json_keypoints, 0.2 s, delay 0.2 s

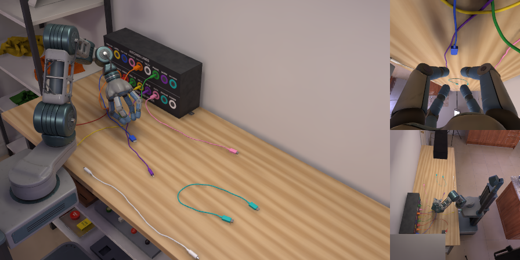R 499 10 105, -13 -67 -73, 60 -64 48, 42, tips 0 -31 158, 31 0 157, 0 30 157, -30 0 157. Base. Camera -324 -940 1026, 63 48 -62, 64 -77 5
{"arm": {"points": [513.9, 90.2, 193.1, 480.0, 29.7, 90.3, 517.4, -10.1, 120.3], "thumb": [0.0, -30.8, 157.6], "index": [30.5, 0.0, 157.3], "middle": [0.0, 30.5, 157.0], "ring": [-30.3, 0.0, 157.2]}, "base": [0.0, 0.0, 0.000]}

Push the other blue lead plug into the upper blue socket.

{"arm": {"points": [513.9, 81.2, 176.9, 478.5, 22.5, 73.6, 514.3, -18.6, 103.3], "thumb": [0.0, -30.3, 157.8], "index": [30.9, 0.0, 157.4], "middle": [0.0, 30.9, 157.1], "ring": [-30.6, 0.0, 157.4]}, "base": [-0.1, 0.0, 0.000]}
